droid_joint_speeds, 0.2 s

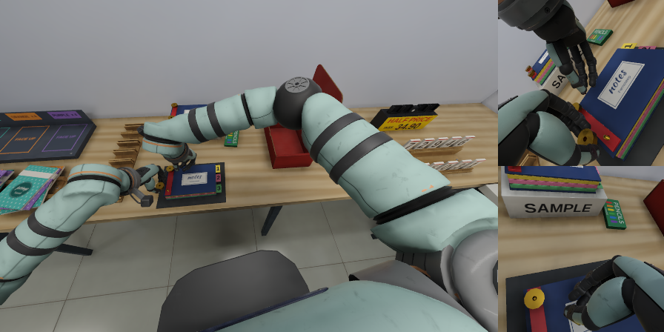R joints 100 15 -91 80 -130 89 -53, 490 107 78, -2 49 -87, 51 -75 -43, 6, tips 13 30 104, 18 48 105, 3 49 105. L joints 32 50 -31 129 66 -97 68, 439 169 75, -1 0 -100, -93 36 1, 19, tips 12 -23 104, 17 -54 105, 4 -55 105. Torso joints 231. Base. Camera 141 -19 544, 54 -17 -82, -25 -97 4

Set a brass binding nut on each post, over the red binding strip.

[-0.20, 0.20, 0.19, 0.22, 0.01, -0.01, 0.59, 0.98, -0.005, 0.000, -0.001, 0.000, 0.012, 0.000, 0.000, -0.006, 0.000, 0.04, -0.07, -0.07, 0.00, -0.08, -0.10, 0.17, 0.96, 0.002, 0.009, 0.004, 0.000, 0.000, 0.000, 0.000, 0.000, 0.000, 0.000, 0.000, 0.000, 0.00]
